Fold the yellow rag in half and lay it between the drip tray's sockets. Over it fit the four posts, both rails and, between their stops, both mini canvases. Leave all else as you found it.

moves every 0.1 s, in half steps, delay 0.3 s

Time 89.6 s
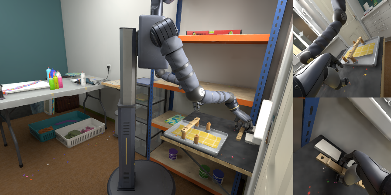C517 R655617476503600499579497439031t515524624i524570625m507570625r490540566l478540559e565553450 L592598512504590457491543590021t515478624i515428625m507457574r490460566l479461560e532551605

Rt500504500i500495500
Ri500495500m500495500
Rt500504500i500495500m500495500
Rt500504500i500495500m500495500
Ri500495500m500494500
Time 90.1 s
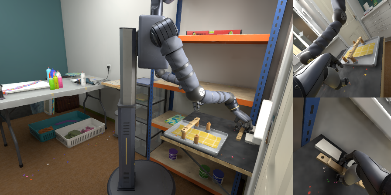C517 R655617476503600498579497439026t515526624i524567625m507566625r490540566l478540559e566553450 L592598512504590457491543590021t515478624i515428625m507457574r490460566l479461560e532551605

Rt500501500i500499500m500499500
Rt500509497i499496498m499496497r500500499l501500499
Rt501518494i498492497m499492496r500500497l501500498
Rt502523492i498489496m499489495
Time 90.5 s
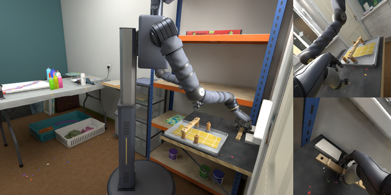C517 R655617476503600498579497439019t515528625i524562626m507562626r490540566l478540559e566553450 L592598512504590457491543590021t515478624i515428625m507457574r490460566l479461560e532551605

Rr500500497l501500497
Rr500500497
Rr500500497l500500498
Rr500500497l500500498
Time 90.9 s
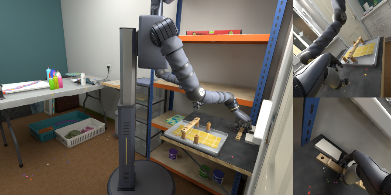C517 R655617476503600498579497439016t515530624i524561625m506561625r490540563l479540557e565553450 L592598512504590457491543590021t515478624i515428625m507457574r490460566l479461560e532551605

hold
R500496500i498489496r500501497l500501498
R496480500
R488462497
R457458487r500501498l500501498
R424464479e440528444
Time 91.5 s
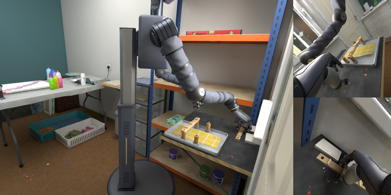C517 R655617476503600498579497439016t515530624i524561625m506561625r490540559l479540554e565553450 L592598512504590457491543590021t515478624i515428625m507457574r490460566l479461560e532551605

R405472472
R399474472r499501499
R399476472
R400478474
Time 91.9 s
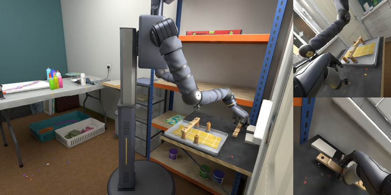C517 R646609474503600498579496439016t515530624i523561625m506561625r490541557l478541551e558557443 L592598512504590457491543590021t515478624i515428625m507457574r490460566l479461560e532551605

R398478474e426506447
R399478472e426500445
R399478470e426494449
R399478472e423490450
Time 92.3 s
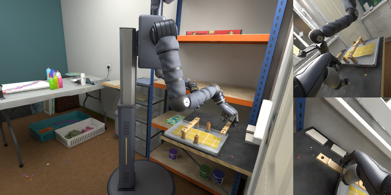C517 R625603467504600498579496439016t515530624i523561625m506561625r490542556l478542551e541561431 L592598512504590457491543590021t515478624i515428625m507457574r490460566l479461560e532551604

R400478474e425484453
R406482475e431480455
R434500482e448482467
R463518489
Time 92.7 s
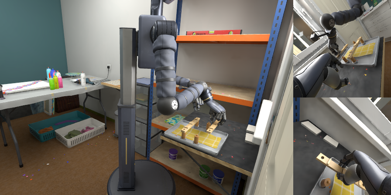C517 R603598461504600498579496439016t515530624i523561625m506561625r490542556l478542551e525560419 L592598512504590457491543590021t515478624i515428625m507457574r490460566l479461560e532551605

R484518496
hold
hold
hold
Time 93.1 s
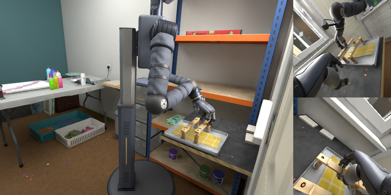C517 R588598457504600499579496439016t515530624i523561625m506561625r490542556l478542551e513556412 L592598512504590457491543590021t515478624i515428625m507457574r490460566l479461560e532551605

hold
R504502500500498502500
R506504501500498504500t501521493r500501500
R504508500
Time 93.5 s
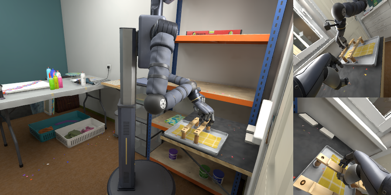C517 R588599456503600498579496439016t515530624i523561625m506561625r490542556l478542551e512556412 L592598512504590457491543590021t515478624i515428625m507457574r490460566l479461560e532551605

R500512500
R498514500
R498514500
hold
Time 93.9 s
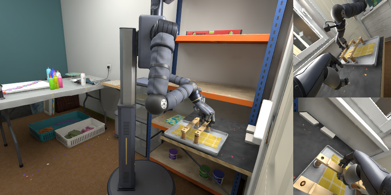C517 R588600456501600498580498440016t515530624i523561625m506561625r490543556l478542551e513557412 L592598512504590457491543590021t515478624i515428625m507457574r490460566l479461560e532551605

R500502500
hold
hold
Rt501511497i499495498m500495498
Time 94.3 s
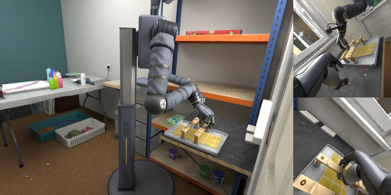C517 R588602456501600498580498440016t515530624i523561625m506561625r490543556l478542551e513557412 L592598512504590457491543590021t515478624i515428625m507457574r490460566l479461560e532551605

R500498500t501500500i500499500m500499500
Rt500498500i500502500m500501500
Rt500498500i500503500m500503500
Rt500497500i500504500m500504500
R500496500t500493500i500508500m500510500r500499502l500499501
R500478500t500485500i500516500m500517500r500499504l501497503
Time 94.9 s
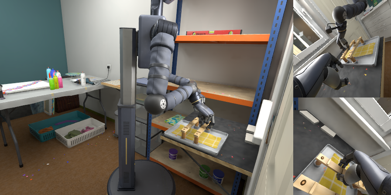C517 R588602456501600498580498440020t515527624i523563625m506562625r490543556l478542551e513557412 L592598512504590457491543590021t515478624i515428625m507457574r490460566l479461560e532551605

R504458498498496500500t500478500i500523500m500523500l500498505
R520454498496486500500t500476500i500525500m500524500r500499506l500499503
R534460500494474499500t500484500r500499505l500500502
R544476501492466499500r500499505l500501503e546486471
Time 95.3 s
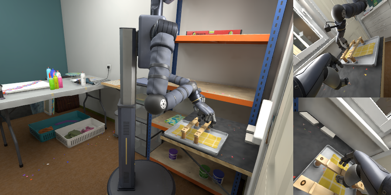C517 R588599456501600498580498440043t515517624i523575625m506576626r490542559l479539553e513557412 L592598512504590457491543590021t515478624i515428625m507457574r490460566l479461560e532551605

R548492500492464499500r500500502e544484467
R548500500492464499500r500500502e540482471
R548500502492464499500l501500501
R548500502492464499500
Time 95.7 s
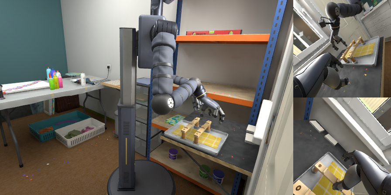C517 R596592457503600493590494458083t515498624i523596625m506596626r490540565l478539557e520555408 L592598512504590457491543590021t515478624i515428625m507457574r490460566l479461560e532551605

R546502500492464499500l501500501
R546504500492464497500l500499501
R546506502492464497500
R544508503492464499500
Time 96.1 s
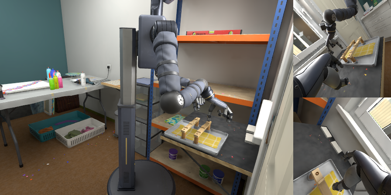C517 R607592457506599488598492484083t515497624i523596625m506596626r490541566l479540558e529551403 L592598512504590457491543590021t515478624i515428625m507457574r490460566l479461560e532551605

R544508503492464499500
R544510503492464499500
R542512503492464499500
R542514503494464497500
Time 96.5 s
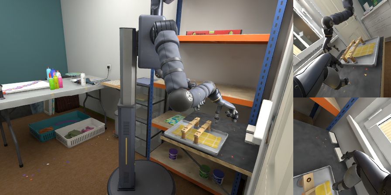C517 R617593457511598484599491512083t515497624i523596625m506596626r490540566l478539559e536547399 L592598512504590457491543590021t515478624i515428625m507457574r490460566l479461560e532551605

R540518505494464497500
R540520505492464499500
R539520507492464499500
R539520507492464499500
